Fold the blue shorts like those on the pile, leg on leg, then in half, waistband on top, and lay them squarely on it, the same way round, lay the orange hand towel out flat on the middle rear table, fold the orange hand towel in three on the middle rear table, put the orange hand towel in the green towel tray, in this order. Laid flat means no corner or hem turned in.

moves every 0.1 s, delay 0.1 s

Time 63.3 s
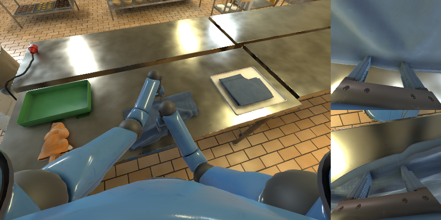C557 R502685336498600507406500466074e542650267 L486685386499600504404500470074e464628307 E500557

R500501498
R501501495
R502501494
R502501494
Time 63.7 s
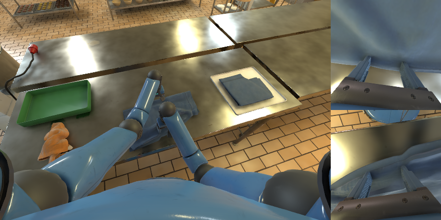C557 R502685335498600507406500466074e542651266 L486685386499600504404500470074e465628307 E500557

R502501494
R502501494
hold
hold
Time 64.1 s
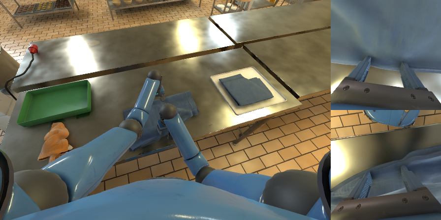C557 R503685333498600507406500466074e543651264 L486685386499600504404500470074e464628307 E500557

hold
R500501500500499500493 L499504500499500499493
hold
L500504501500500500500
R500501500499500499504 L500504501
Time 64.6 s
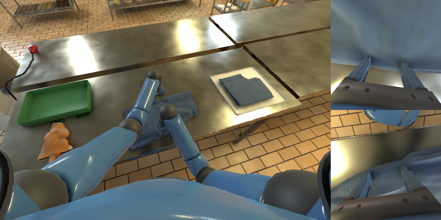C557 R503685333497600507406500465074e543652264 L486685386499600503405500470074e464628307 E500557

hold
R500500501500500500500
R500500501500500500493 L499503500500500500493
hold
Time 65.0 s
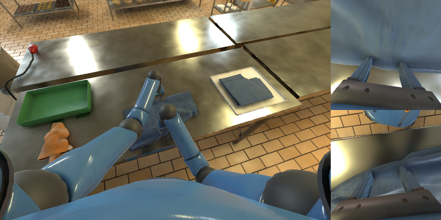C557 R503685332498600507406500465068e543652264 L486685386499600504405500470068e465628307 E500557

R500501501500500500492
hold
hold
hold
R500501500500500500493 L500503500499500500492
